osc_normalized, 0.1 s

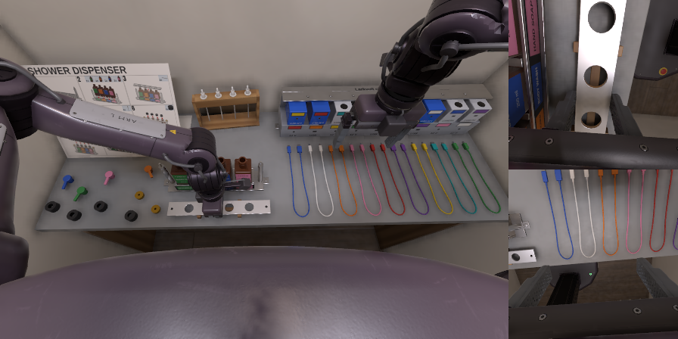R 414 -253 268, 0 0 -100, 0 -100 0, 110. L 350 104 27, -1 0 -100, -100 -1 1, 43. Base. Camera 121 -2 678, 48 -1 -88, -1 -100 0

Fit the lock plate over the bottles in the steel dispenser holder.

[0.000, 0.000, 0.000, 0.000, 0.000, 0.000, -1.00, 0.000, 0.000, 0.056, 0.001, -0.011, 0.000, 0.36, 0.000, 0.000, 0.000]
